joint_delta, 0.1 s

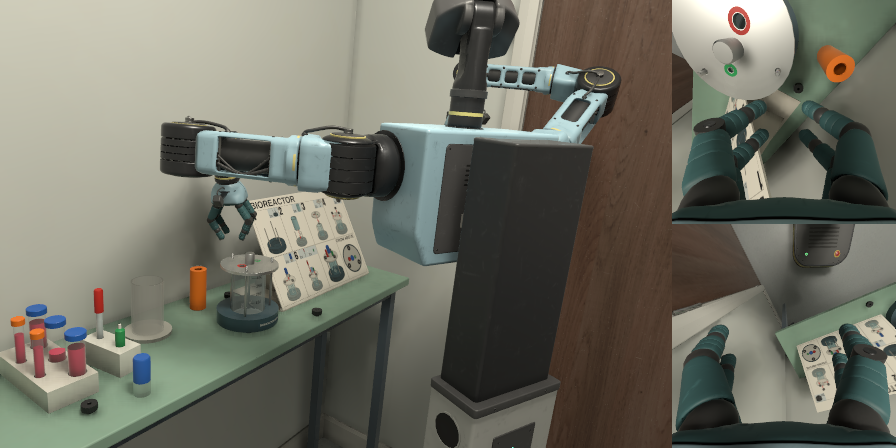R joints -2 125 24 115 -50 92 124, 367 -301 411, 0 0 -100, 0 100 0, 112, tips 19 -66 131, 19 66 131, -19 66 131, -19 -66 131. L joints 91 56 -95 91 -84 76 87, 534 256 202, 9 -17 -98, 61 79 -8, 36, tips 19 26 131, 19 -26 131, -19 -26 131, -19 26 131. Torso joints 770. Base. Camera -627 680 546, 82 -51 -24, -51 -86 8

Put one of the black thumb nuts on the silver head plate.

R502499499501500501500500 L488466513408514486430499t500500500i500500500m500500500 B500500500
